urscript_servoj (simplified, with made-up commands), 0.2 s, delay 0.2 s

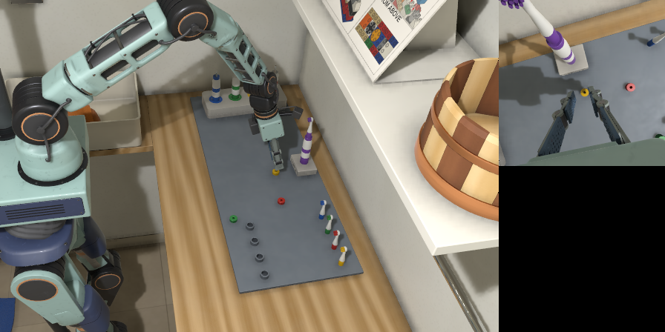R joints -3 52 16 96 -41 24 48, 604 139 65, 25 1 -97, 1 -100 -1, 32. Torso joints 435. Base. Camera 204 -951 1132, 20 69 -69, 97 -22 6
servoj([-0.0582, 0.9127, 0.2826, 1.6719, -0.7184, 0.4128, 0.8399])
rq_move(196)
set_torso([0.435])
set_base([0.000, 0.000, 0.0000])

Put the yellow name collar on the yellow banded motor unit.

servoj([-0.0647, 0.9370, 0.2647, 1.6678, -0.7559, 0.3898, 0.8798])
